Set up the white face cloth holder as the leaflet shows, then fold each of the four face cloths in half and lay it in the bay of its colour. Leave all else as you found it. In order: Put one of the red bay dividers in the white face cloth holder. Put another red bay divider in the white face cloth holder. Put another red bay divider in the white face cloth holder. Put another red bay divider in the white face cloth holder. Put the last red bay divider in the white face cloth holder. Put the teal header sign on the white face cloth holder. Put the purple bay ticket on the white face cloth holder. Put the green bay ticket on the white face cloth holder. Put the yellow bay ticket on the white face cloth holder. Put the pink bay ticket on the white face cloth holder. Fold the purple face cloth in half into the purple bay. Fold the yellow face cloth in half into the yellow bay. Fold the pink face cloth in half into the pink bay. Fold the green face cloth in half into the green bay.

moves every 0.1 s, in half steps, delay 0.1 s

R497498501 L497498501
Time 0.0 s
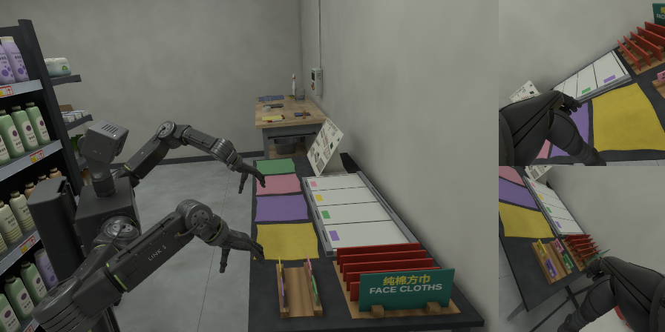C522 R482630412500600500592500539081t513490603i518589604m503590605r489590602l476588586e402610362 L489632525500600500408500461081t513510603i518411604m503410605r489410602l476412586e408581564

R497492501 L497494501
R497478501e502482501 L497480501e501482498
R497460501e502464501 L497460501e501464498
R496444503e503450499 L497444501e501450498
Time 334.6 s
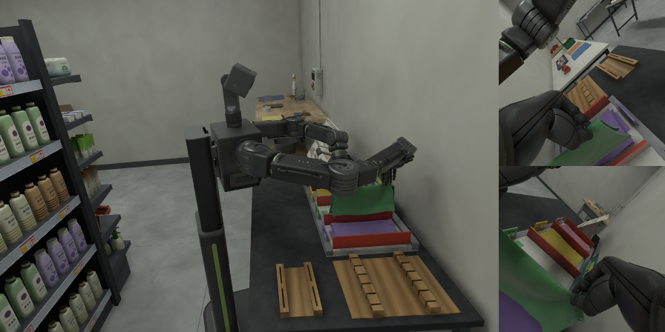C522 R622643535500600503501497600000t514527604i518539605m503537605r489538603l476540592e561604472 L576643531500600500501500600000t513472604i518460605m504461605r490462602l477461592e544600620

hold
hold
hold
hold
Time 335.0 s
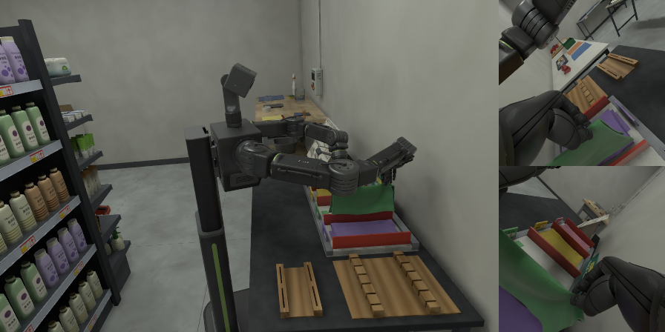C522 R622643535500600503501497600000t514527604i518539605m503537605r489538603l476540592e561604472 L576643531500600500501500600000t513472604i518460605m504461605r490462602l477461592e544600620

hold
hold
hold
hold
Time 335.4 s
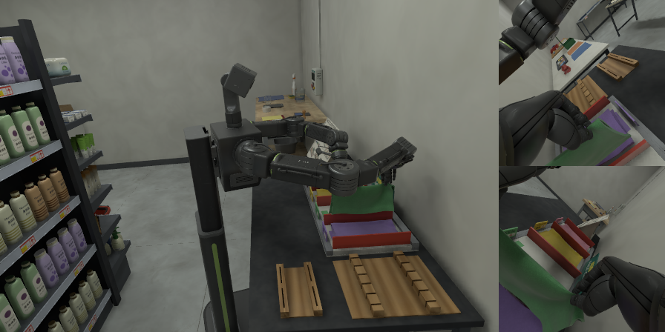C522 R622643535500600503501497600000t514527604i518539605m503537605r489538603l476540592e561604472 L576643531500600500501500600000t513472604i518460605m504461605r490462602l477461592e544600620

hold
hold
hold
hold
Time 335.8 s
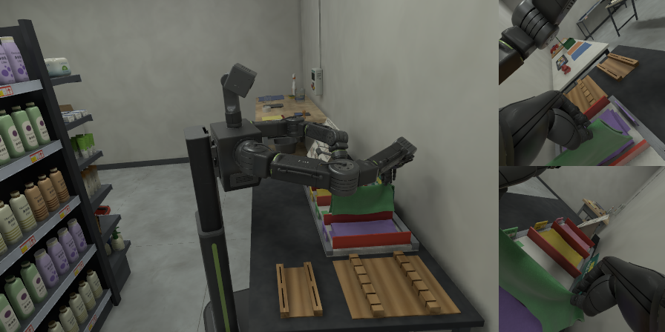C522 R622643535500600503501497600000t514527604i518539605m503537605r489538603l476540592e561604472 L576643531500600500501500600000t513472604i518460605m504461605r490462602l477461592e544600620

hold
hold
hold
hold
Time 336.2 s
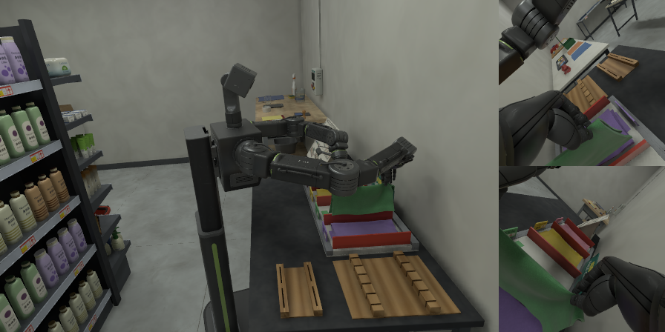C522 R622643535500600503501497600000t514527604i518539605m503537605r489538603l476540592e561604472 L576643531500600500501500600000t513472604i518460605m504461605r490462602l477461592e544600620

hold
hold
R494504494 L493506496
R491512488 L490514492
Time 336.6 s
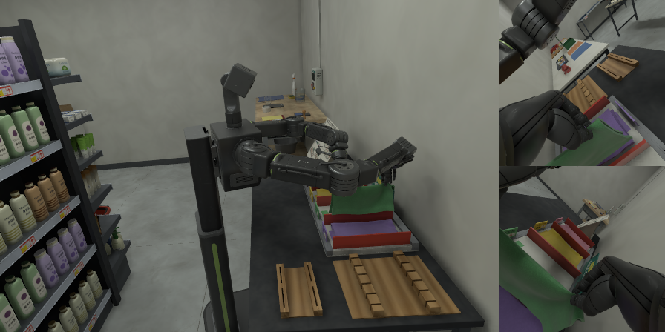C522 R622643535500600503501497600000t514527604i518539605m503537605r489538603l476540592e561604472 L576643531500600500501500600000t513472604i518460605m504461605r490462602l477461592e544600620

R488524484500502500500 L486526492500502500500
R488532489 L489536496
R490540501 L491540509
R493540517 L494538524
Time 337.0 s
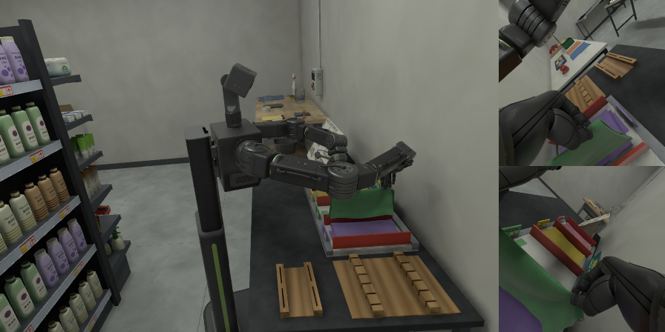C522 R621647533500600504501496600000t514527604i518539605m503537605r489538603l476540592e560605469 L575647530500600500502500600000t513472604i518460605m504461605r490462602l477461592e544602619

R496534532 L496532537498500499500
R497526542502500501500 L497526546
R497520546503500499500 L498520549496500500500
R498518549504500500500 L499518552
